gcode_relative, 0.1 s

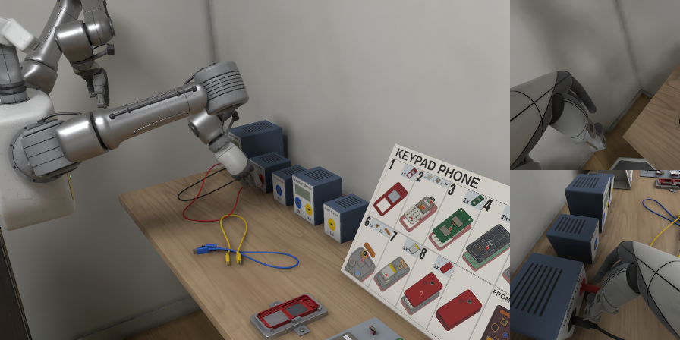R 635 -86 38, 52 21 -83, -4 -96 -26, 12, tips 16 31 122, 18 70 123, 7 48 74, -11 43 67. L 287 130 292, 5 -7 -100, -35 -93 4, 10, tips 17 -32 122, 18 -69 123, 7 -47 80, -11 -43 71. Base. Camera 4 -1395 670, 40 83 -38, 88 -46 -8

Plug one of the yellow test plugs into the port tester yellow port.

T1 G91 G1 X-4.9 Y-1.0 Z7.0 A0.0 B0.0 C0.0 S10.4
T1 M100 (middle) 0.0 -0.9 0.7
T2 G91 G1 X0.0 Y0.0 Z0.0 A0.0 B0.0 C0.0 S9.9
